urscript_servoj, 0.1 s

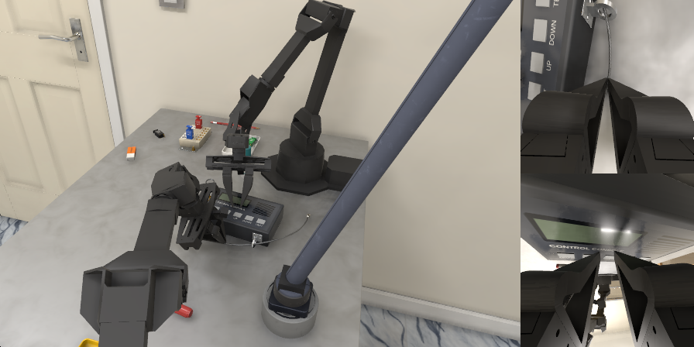R joints 38 -12 154 73 44 -123, 167 -215 59, -18 70 -69, -97 -23 1, 16. L joints 71 56 43 26 76 66, 176 -127 20, -36 -25 -90, -5 97 -25, 1. Camera -32 449 608, 18 -81 -56, -97 -25 5
servoj([0.6661, -0.2162, 2.6806, 1.2705, 0.7617, -2.1508]) # right
rq_move(192) # right
servoj([1.2358, 0.9730, 0.7460, 0.4534, 1.3198, 1.1468]) # left
rq_move(250) # left

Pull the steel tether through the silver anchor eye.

servoj([1.2846, 0.9572, 0.7549, 0.4030, 1.3392, 1.3127]) # left
rq_move(255) # left
